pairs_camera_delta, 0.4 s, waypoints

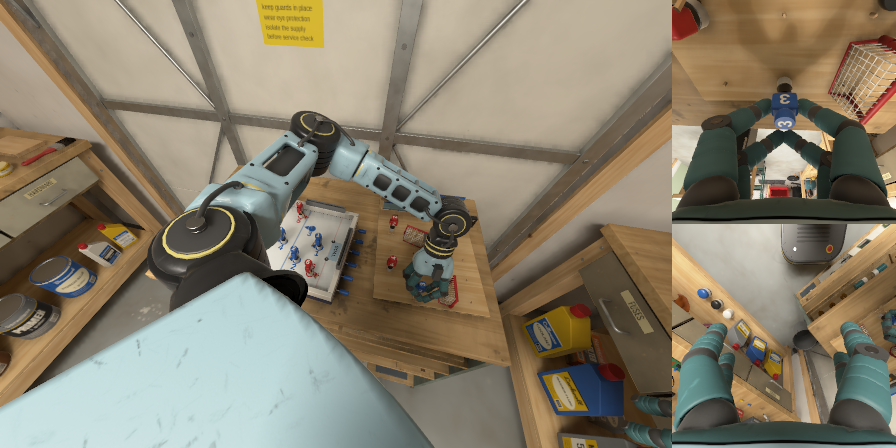R 366 245 202, 0 64 77, -60 -62 52, 112, tips 19 -66 131, 19 66 131, -19 66 131, -19 -66 131. L 214 172 561, -5 84 53, 98 14 -12, 20, tips 19 19 130, 19 -17 131, -19 -5 127, -19 6 127. Base. Head 53 50. Camera 602, 0 -64 -77

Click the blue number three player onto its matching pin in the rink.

R: position x=+0 y=+0 z=+0 | L: position x=-16 y=-40 z=-29 rotation rx=+0.8 ry=+3.9 rz=+3.3 grip=-16 thumb thumb_x=+0 thumb_y=-31 thumb_z=-18 index index_x=+0 index_y=+45 index_z=-32 middle middle_x=+0 middle_y=+32 middle_z=-25 ring ring_x=+0 ring_y=-32 ring_z=-25 | base forward=+0 left=+0 turn_left=+0.0 | head pan=-0.2 tilt=+0.0
